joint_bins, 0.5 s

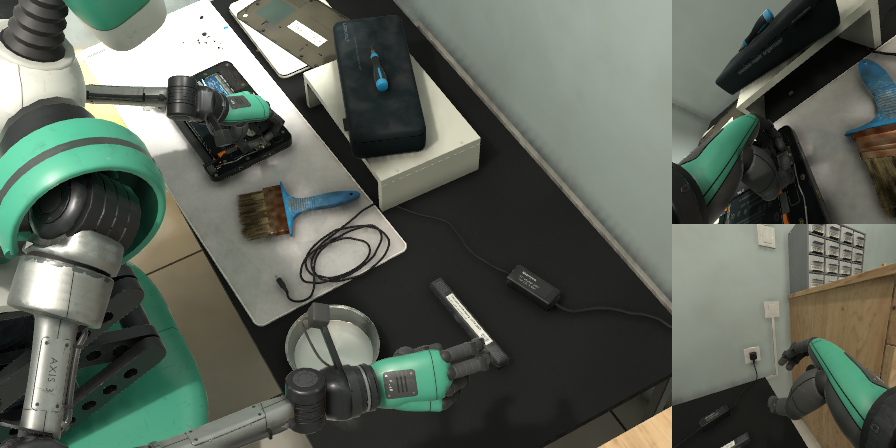R joints -28 41 32 123 124 13 -29, 515 -442 258, 77 27 -58, 59 -66 47, 50, tips 15 15 124, 24 79 125, 6 79 125, -10 41 66, -22 39 59. L joints 12 30 -19 108 -8 -45 44, 516 225 23, 11 1 -99, -99 -8 -11, 2, tips 18 -35 107, 18 -60 108, 6 -44 74, -10 -40 66, -22 -39 60. Torso joints 7. Camera 126 -988 1412, 24 56 -79, 88 -47 -6

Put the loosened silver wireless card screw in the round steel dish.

128 128 128 128 128 128 128 132 128 128 128 128 128 128 128 128 128 128 128 128 128 128 128 128 127 128 126 127 130 128 6 128 128 128 128 128 128 128 128 128 128 128 128 128 128 128 128
